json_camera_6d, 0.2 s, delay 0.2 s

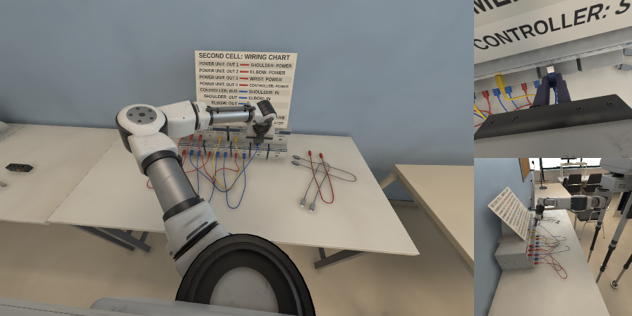R 98 -76 745, 2 35 94, 100 6 -5, 14. Base. Head 5 49. Camera 633, 0 -66 -75
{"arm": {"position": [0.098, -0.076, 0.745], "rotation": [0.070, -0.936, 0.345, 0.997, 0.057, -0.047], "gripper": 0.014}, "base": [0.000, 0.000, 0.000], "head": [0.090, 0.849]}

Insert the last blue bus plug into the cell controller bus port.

{"arm": {"position": [0.098, -0.084, 0.752], "rotation": [0.069, -0.936, 0.344, 0.997, 0.057, -0.047], "gripper": 0.000}, "base": [0.000, 0.000, 0.000], "head": [0.088, 0.849]}
